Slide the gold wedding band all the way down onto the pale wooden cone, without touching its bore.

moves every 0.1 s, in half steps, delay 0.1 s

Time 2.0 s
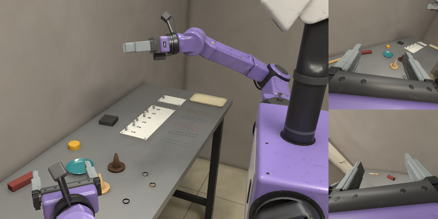C525 R470571511402507480482527595094e598602538 L449608401461507592592500539094e520594284

hold
R504510493501500496500
R510526483503500487500
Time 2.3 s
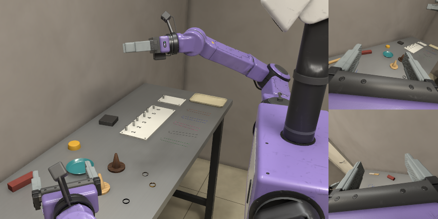C525 R470571511402507480482527595094e598602538 L449608401461507592592500539094e520594284

R517550469506500476500
R526570454508500465500
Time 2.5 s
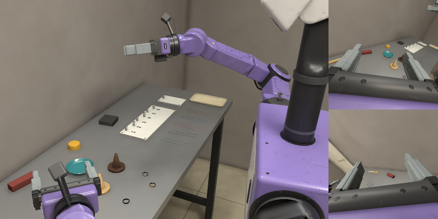C525 R471573509403512480484527595094e599602538 L449608401461507592592500539094e520594284

R529586445508500459500
R533594442509500454495
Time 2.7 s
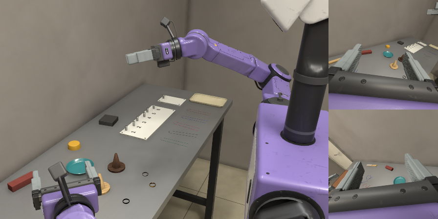C525 R473580505405523480487526596094e599602538 L449608401461507592592500539094e520594284

R531596445511500452500
R532596447511500452493
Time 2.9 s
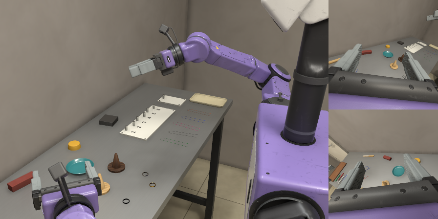C525 R476589500409536481490525596089e599602538 L449608401461507592592500539094e520594284

R532596448511500454500
R535598450509500454491
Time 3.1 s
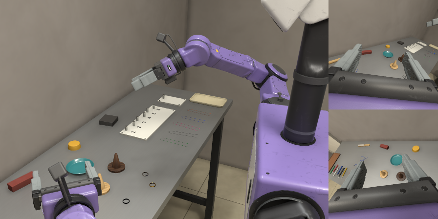C525 R479597495415550483494523597082e596602539 L449608401461507592592500539094e520594284

R533598452509500452500
R534598454509500452491
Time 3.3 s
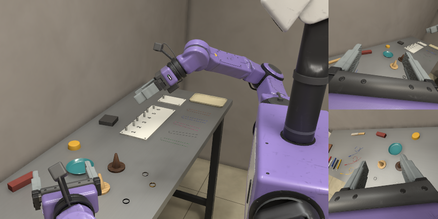C525 R482606490423562484497521598073e593602539 L449608401461507592592500539094e520594284

R532600457511500452500
R532600457511500454491
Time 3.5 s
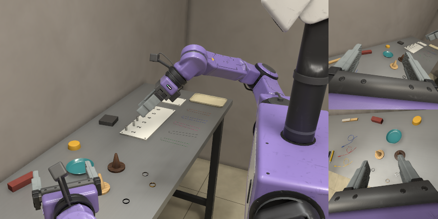C525 R485615486433573486500519598064e588602540 L449608401461507592592500539094e520594284

R531600459511500454500e426514502
R531600461509500454494e425518496
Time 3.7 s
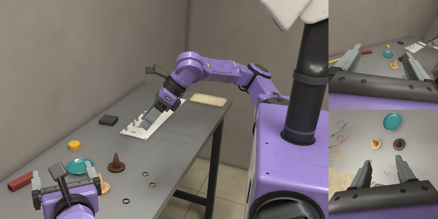C525 R488624483444582489503515599055e582603540 L449608401461507592592500539094e520594284

R530602465509500454500e424520493
R529602470509500454500
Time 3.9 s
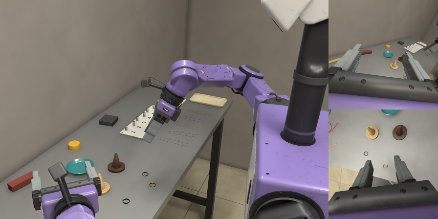C525 R491633479456589491505512599049e576604540 L449608401461507592592500539094e520594284

R526602473509500454500
R523602478509500454500
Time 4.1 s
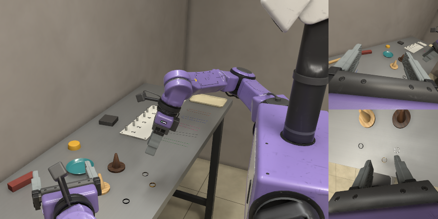C525 R493640477466594493506509599049e569606539 L449608401461507592592500539094e520594284

R520596482510500456500
R518584489509500463497
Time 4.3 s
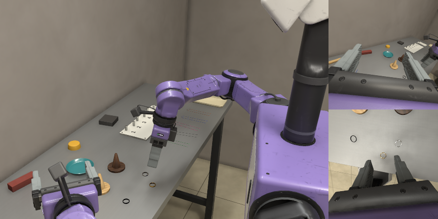C525 R495650475480598496507506600049e563608538 L449608401461507592592500539094e520594284

R513566493506500474497
R507548496504498484497
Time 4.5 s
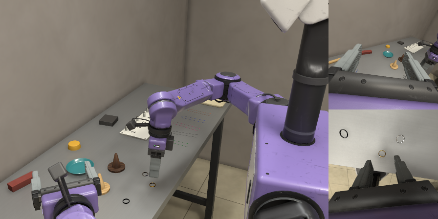C525 R497660473495600499507501600046e557609536 L449608401461507592592500539094e520594284

R504530499502500491500
hold
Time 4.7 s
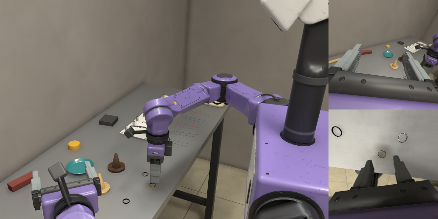C525 R497664473499600500507500600046e555610535 L449608401461507592592500539094e520594284

R500504500500500500500
hold
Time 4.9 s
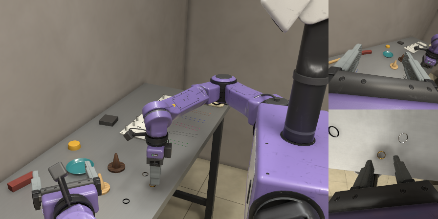C525 R497665473500600500507500600046e554611535 L449608401461507592592500539094e520594284

hold
hold
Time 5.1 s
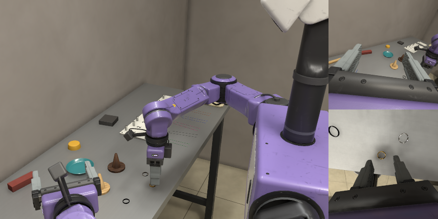C525 R497665473500600500507500600046e554611535 L449608401461507592592500539094e520594284

hold
R498506499
R495510497
hold
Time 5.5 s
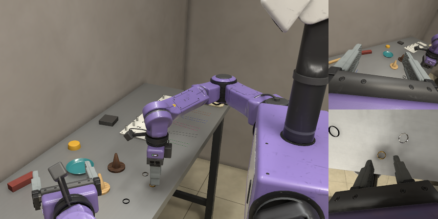C525 R497665473500600500507500600046e554611535 L449608401461507592592500539094e520594284

hold
R498500500498500500500
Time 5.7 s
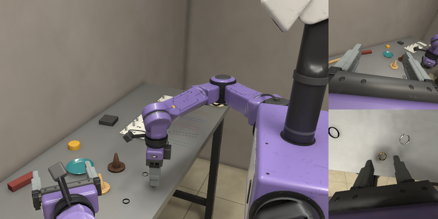C525 R497666473500600500507500600046e554611534 L449608401461507592592500539094e520594284

hold
hold
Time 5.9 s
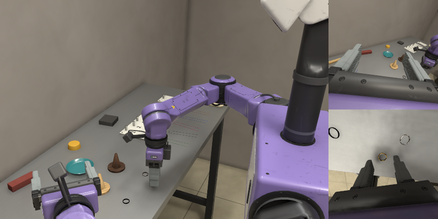C525 R497666473500600500507500600046e554612534 L449608401461507592592500539094e520594284

R500502500500500500497
R502506500
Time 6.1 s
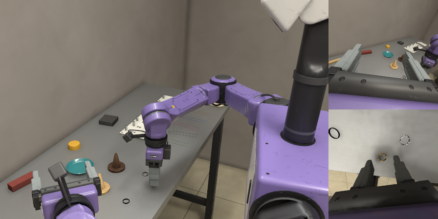C525 R497666473500600500507500600046e554612535 L449608401461507592592500539094e520594284

R502510500500500500495
R504512499
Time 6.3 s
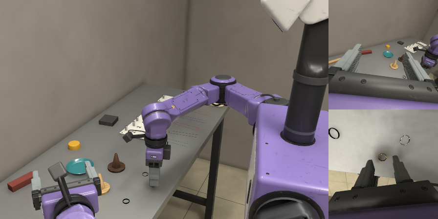C525 R497666473500600500507500600043e554612535 L449608401461507592592500539094e520594284

R502512500500500500497e502512500
R502512500
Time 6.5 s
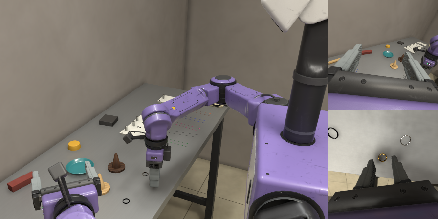C525 R497668473500600500507500600038e554612535 L449608401461507592592500539094e520594284

R500512500
R500512500
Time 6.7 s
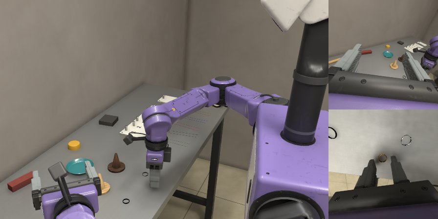C525 R497669473500600500507500600035e554613534 L449608401461507592592500539094e520594284

R500512500
R500510500
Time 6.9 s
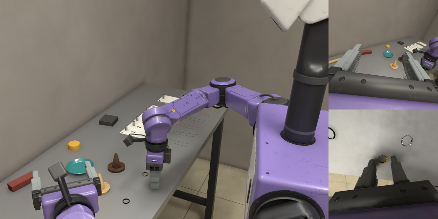C525 R497670473500600500507500600035e554614534 L449608401461507592592500539094e520594284

R500508500
R500506500
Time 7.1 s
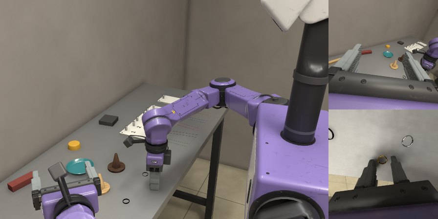C525 R497671473500600500507500600035e554614534 L449608401461507592592500539094e520594284

R500500500
hold
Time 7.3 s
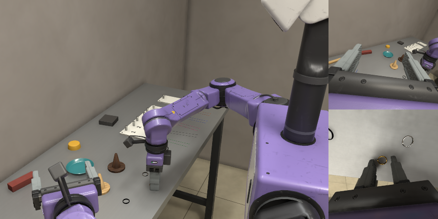C525 R497671473500600500507500600035e554614534 L449608401461507592592500539094e520594284

hold
hold
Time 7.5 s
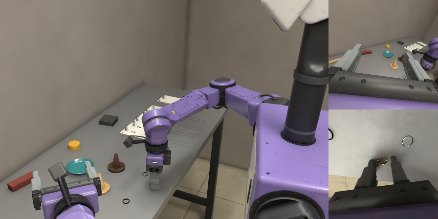C525 R497671473500600500507500600035e554614534 L449608401461507592592500539094e520594284

hold
hold
R500500500500500500480
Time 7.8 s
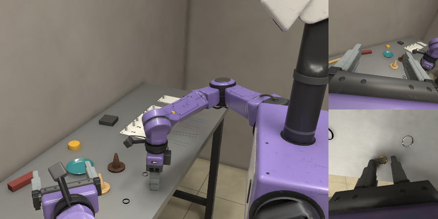C525 R497671473500600500507500600035e554614534 L449608401461507592592500539094e520594284

hold
hold
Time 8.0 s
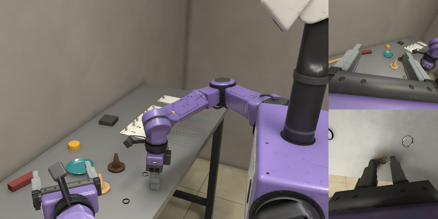C525 R497671473500600500507500600020e554614534 L449608401461507592592500539094e520594284

hold
R500500500500500500493
R500500500500500500504
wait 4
R496484499
R487468497
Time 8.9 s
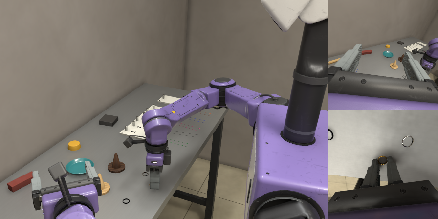C525 R497671473500600500507500600020e554614534 L449608401461507592592500539094e520594284

R467448494500498500500
R446440491
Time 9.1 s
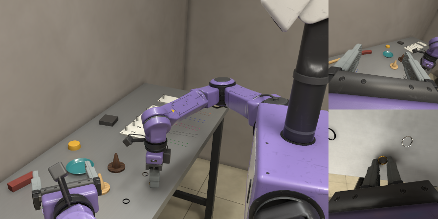C525 R496669473500600500507500600020e553613534 L449608401461507592592500539094e520594284

R422440487500496500500
R405448483500496500500
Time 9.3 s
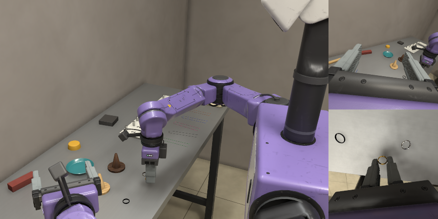C525 R492663472500600500506500600020e550611533 L449608401461507592592500539094e520594284

R392458482500496500500
R388468481500496500500
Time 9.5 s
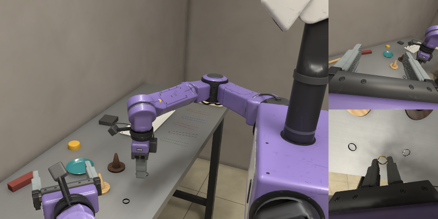C525 R486659471500600500505500600020e543609529 L449608401461507592592500539094e520594284

R392480482500496502500
R401490484
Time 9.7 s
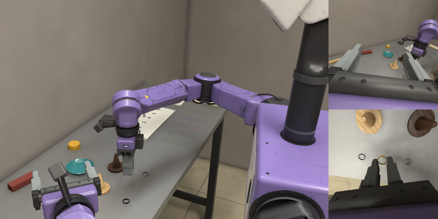C525 R474655469501600500504500600020e536606524 L449608401461507592592500539094e520594284

R420500487
R440506491500498502500e466506463
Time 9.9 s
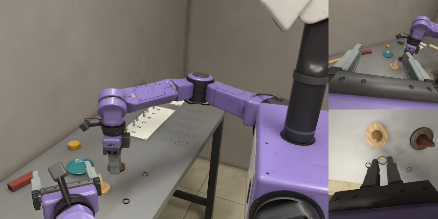C525 R465654467501600500503500600020e530605519 L449608401461507592592500539094e520594284

R466508496
hold
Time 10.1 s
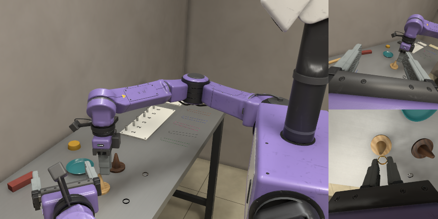C525 R459654466501600500502500600020e526605515 L449608401461507592592500539094e520594284

hold
hold
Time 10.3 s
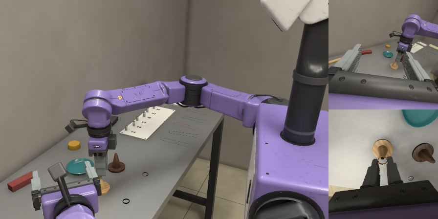C525 R457655466501600500502500600020e525605514 L449608401461507592592500539094e520594284

hold
R500504500
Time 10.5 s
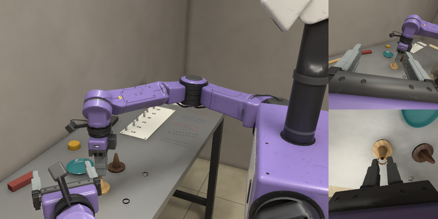C525 R457655466500600500502500600020e525606514 L449608401461507592592500539094e520594284

R500508500
R500512500
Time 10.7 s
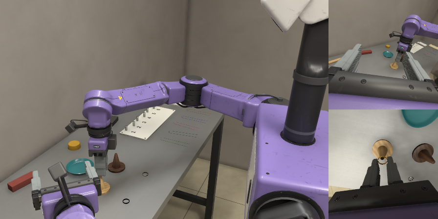C525 R457655466500600500502500600020e525606514 L449608401461507592592500539094e520594284

R500514500
R500514500
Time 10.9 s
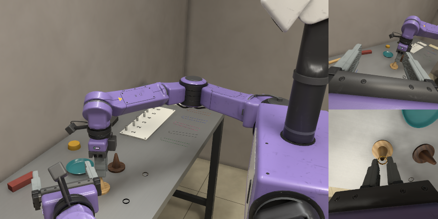C525 R457656466500600500502500600020e525606514 L449608401461507592592500539094e520594284

R500514500
R500514500
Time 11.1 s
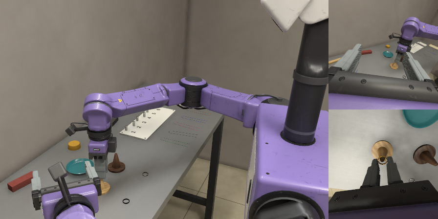C525 R457657466500600500502500600020e525607514 L449608401461507592592500539094e520594284

R500514500
R500514500
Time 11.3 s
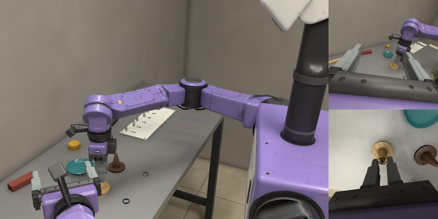C525 R457659466500600500502500600020e525607514 L449608401461507592592500539094e520594284

R500512500
R500512500
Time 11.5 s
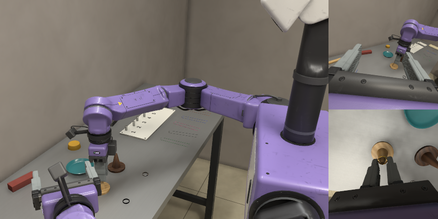C525 R457660466500600500502500600020e525608514 L449608401461507592592500539094e520594284

R500512500
R502510500
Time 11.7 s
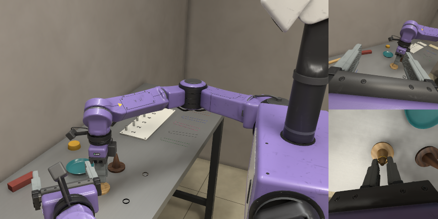C525 R457661466500600500502500600020e525609514 L449608401461507592592500539094e520594284

R502508500
R500506500
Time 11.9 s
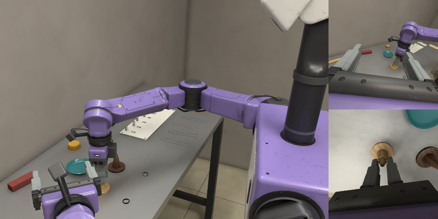C525 R457662466500600500502500600020e525609514 L449608401461507592592500539094e520594284

R500506502
R500500500
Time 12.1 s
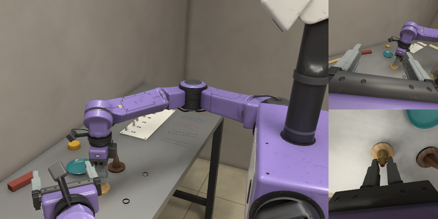C525 R457662466500600500502500600020e526609514 L449608401461507592592500539094e520594284

hold
hold
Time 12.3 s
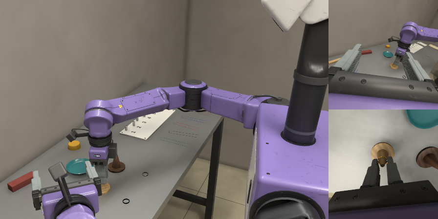C525 R457662466500600500502500600020e526609514 L449608401461507592592500539094e520594284

hold
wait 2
R500500500500500500519
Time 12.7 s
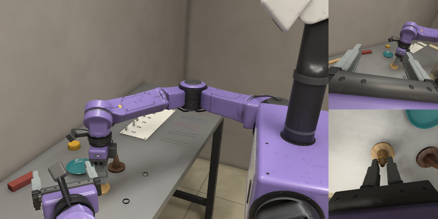C525 R457662466500600500502500600020e525609514 L449608401461507592592500539094e520594284

hold
hold
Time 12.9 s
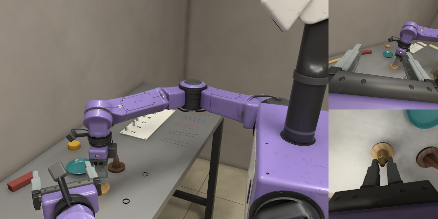C525 R457662466500600500502500600022e525609514 L449608401461507592592500539094e520594284

hold
R500498502500500500503
